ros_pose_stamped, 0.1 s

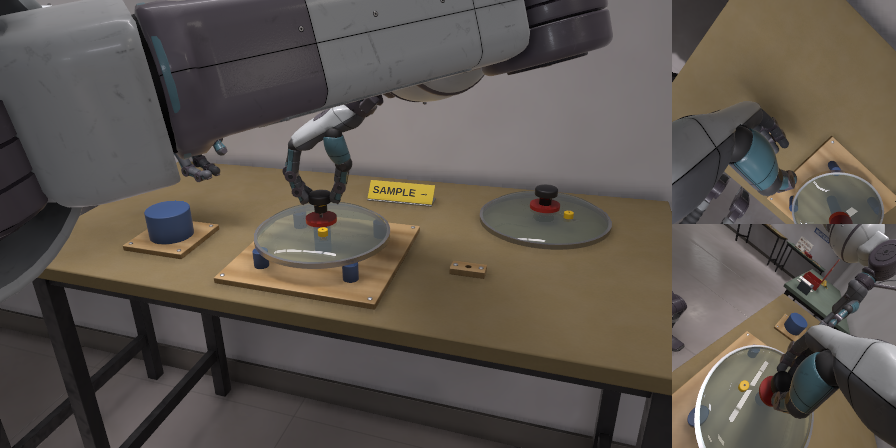R 740 -189 130, 0 0 -100, -6 100 0, 34, tips 22 30 153, 34 85 154, 9 85 154. L 811 69 153, -22 -79 -57, -15 -55 82, 43, tips 21 -27 153, 30 -89 155, 6 -90 154. Camera -171 -568 525, 85 33 -42, 34 -94 -5
right_pose: {position: {x: 0.7397, y: -0.1888, z: 0.1297}, orientation: {x: -0.032, y: 0.999, z: 0.001, w: 0.001}}
right_gripper: {position: 0.0343}
right_thumb: {thumb_x: 0.0222, thumb_y: 0.0304, thumb_z: 0.1529}
right_index: {index_x: 0.0336, index_y: 0.0849, index_z: 0.1544}
right_middle: {middle_x: 0.0089, middle_y: 0.0853, middle_z: 0.1539}
left_pose: {position: {x: 0.8110, y: 0.0688, z: 0.1527}, orientation: {x: 0.878, y: -0.118, z: -0.062, w: 0.460}}
left_gripper: {position: 0.0427}
left_thumb: {thumb_x: 0.0214, thumb_y: -0.0266, thumb_z: 0.1532}
left_index: {index_x: 0.0300, index_y: -0.0894, index_z: 0.1545}
left_middle: {middle_x: 0.0056, middle_y: -0.0901, middle_z: 0.1545}

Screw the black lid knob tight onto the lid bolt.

right_pose: {position: {x: 0.7397, y: -0.1888, z: 0.1247}, orientation: {x: -0.032, y: 0.999, z: 0.001, w: 0.001}}
right_gripper: {position: 0.0195}
right_thumb: {thumb_x: 0.0242, thumb_y: 0.0475, thumb_z: 0.1489}
right_index: {index_x: 0.0325, index_y: 0.0759, index_z: 0.1524}
right_middle: {middle_x: 0.0086, middle_y: 0.0778, middle_z: 0.1513}
left_pose: {position: {x: 0.8110, y: 0.0689, z: 0.1528}, orientation: {x: 0.878, y: -0.118, z: -0.062, w: 0.460}}
left_gripper: {position: 0.0425}
left_thumb: {thumb_x: 0.0216, thumb_y: -0.0271, thumb_z: 0.1533}
left_index: {index_x: 0.0300, index_y: -0.0893, index_z: 0.1546}
left_middle: {middle_x: 0.0056, middle_y: -0.0907, middle_z: 0.1545}
